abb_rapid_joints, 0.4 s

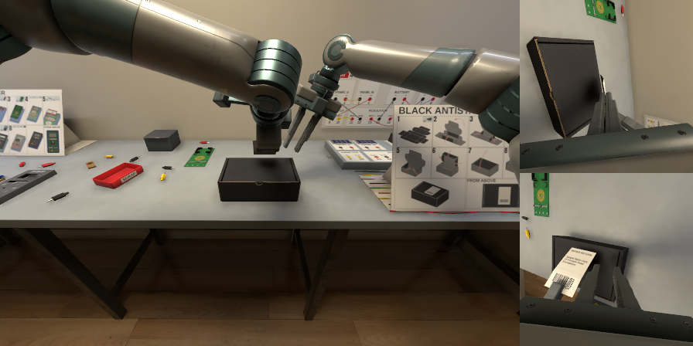R joints 119 30 -101 77 129 -83 47, 662 -104 140, 0 38 -93, 0 -93 -38, 30. L joints 136 14 -105 114 -101 77 12, 611 -17 177, 76 0 -65, 65 0 76, 0. Torso joints 465. Base. Head 0 32. Camera 144 -1 362, 85 0 -53, 0 -100 0
T_ROB_R: MoveAbsJ [119.4,29.5,-101.2,77.4,128.8,-82.7,47.4], vmax, fine, tool0;
T_ROB_R: g_MoveTo 29.8;
T_ROB_L: MoveAbsJ [135.7,13.5,-105.2,114.1,-100.7,77.2,12.3], vmax, fine, tool0;
T_ROB_L: g_MoveTo 0.0;
Set_torso [464.6];
Set_base [0.0,0.0,0.0];
Set_head [0.0,31.9];

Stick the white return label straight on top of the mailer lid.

T_ROB_R: MoveAbsJ [118.9,25.4,-101.1,76.1,128.8,-80.8,49.7], vmax, fine, tool0;
T_ROB_L: MoveAbsJ [133.0,12.3,-107.0,120.6,-105.5,77.9,21.0], vmax, fine, tool0;
